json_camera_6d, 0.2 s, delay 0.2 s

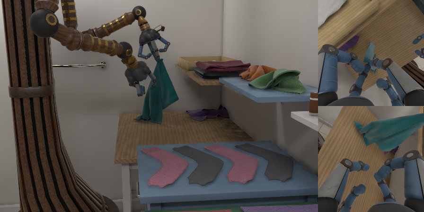R -67 -99 1895, 35 58 74, 93 -14 -33, 27, tips 0 -20 173, 34 0 132, 0 27 179, -34 0 133. L -8 -274 2084, 38 92 8, 18 2 -98, 1, tips 0 7 177, 34 0 132, 1 -14 180, -34 0 132. Camera 1282, -1 -98 -20
{"right": {"position": [-0.067, -0.099, 1.895], "rotation": [0.091, -0.806, 0.585, 0.933, -0.137, -0.334], "gripper": 0.027, "thumb": [0.000, -0.020, 0.173], "index": [0.034, 0.000, 0.132], "middle": [0.000, 0.027, 0.179], "ring": [-0.034, 0.000, 0.133]}, "left": {"position": [-0.008, -0.274, 2.084], "rotation": [0.908, -0.387, 0.159, 0.179, 0.016, -0.984], "gripper": 0.001, "thumb": [0.000, 0.007, 0.177], "index": [0.034, 0.000, 0.132], "middle": [0.001, -0.014, 0.180], "ring": [-0.034, 0.000, 0.132]}}

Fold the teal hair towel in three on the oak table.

{"right": {"position": [-0.066, -0.099, 1.895], "rotation": [0.091, -0.806, 0.585, 0.933, -0.137, -0.334], "gripper": 0.029, "thumb": [0.000, -0.021, 0.174], "index": [0.034, 0.000, 0.132], "middle": [0.000, 0.027, 0.179], "ring": [-0.034, 0.000, 0.133]}, "left": {"position": [-0.004, -0.319, 2.055], "rotation": [0.881, -0.424, 0.208, 0.216, -0.030, -0.976], "gripper": 0.000, "thumb": [0.000, 0.003, 0.175], "index": [0.034, 0.000, 0.132], "middle": [0.000, -0.006, 0.176], "ring": [-0.033, 0.000, 0.133]}}
